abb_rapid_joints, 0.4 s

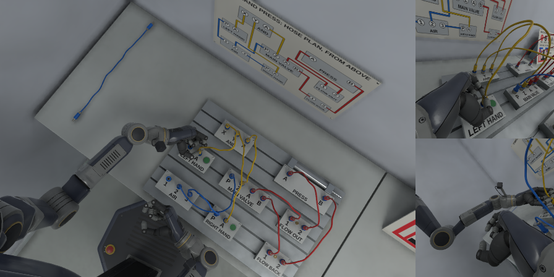R joints 25 -33 -4 84 93 -97 -52, 191 5 148, -29 96 -3, 91 28 29, 13, tips 17 27 106, 18 67 108, 6 43 74, -10 40 66, -21 39 60. L joints 0 11 -19 69 61 -49 -14, 452 -69 62, -26 -70 -66, -93 36 -2, 1, tips 22 -35 107, 19 -57 107, 6 -45 63, -10 -43 56, -22 -42 51. Torso joints 719. Base. Camera 286 -169 1237, 18 8 -98, 42 -91 0
T_ROB_R: MoveAbsJ [25.1,-32.5,-3.5,84.3,93.5,-96.8,-52.4], vmax, fine, tool0;
T_ROB_R: g_MoveTo 13.3;
T_ROB_R: Set_thumb [17.4,26.9,106.4];
T_ROB_R: Set_index [17.6,67.1,107.9];
T_ROB_R: Set_middle [6.4,43.3,74.3];
T_ROB_R: Set_ring [-9.9,40.1,65.7];
T_ROB_R: Set_little [-21.4,39.0,59.8];
T_ROB_L: MoveAbsJ [0.3,10.9,-18.6,69.3,60.7,-49.0,-14.4], vmax, fine, tool0;
T_ROB_L: g_MoveTo 0.9;
T_ROB_L: Set_thumb [21.5,-35.0,106.5];
T_ROB_L: Set_index [18.6,-57.2,107.5];
T_ROB_L: Set_middle [6.4,-44.5,62.7];
T_ROB_L: Set_ring [-9.9,-42.9,55.6];
T_ROB_L: Set_little [-22.4,-42.2,50.5];
Set_torso [718.8];
Set_base [0.0,0.0,0.0];

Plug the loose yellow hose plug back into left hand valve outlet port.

T_ROB_R: MoveAbsJ [25.1,-32.6,-3.5,84.5,93.5,-96.8,-52.3], vmax, fine, tool0;
T_ROB_R: g_MoveTo 13.4;
T_ROB_R: Set_thumb [17.6,26.9,106.4];
T_ROB_R: Set_index [17.6,67.0,108.0];
T_ROB_R: Set_middle [6.4,43.3,74.4];
T_ROB_R: Set_ring [-10.0,40.0,65.7];
T_ROB_R: Set_little [-20.7,39.1,59.2];
T_ROB_L: MoveAbsJ [0.2,10.4,-18.7,69.8,59.8,-49.6,-13.5], vmax, fine, tool0;
T_ROB_L: g_MoveTo 0.0;
T_ROB_L: Set_thumb [20.9,-58.9,90.9];
T_ROB_L: Set_index [24.3,-34.8,89.9];
T_ROB_L: Set_middle [6.4,-44.1,63.4];
T_ROB_L: Set_ring [-9.9,-43.0,55.4];
T_ROB_L: Set_little [-21.3,-41.8,51.3];
Set_base [0.0,0.1,0.0];
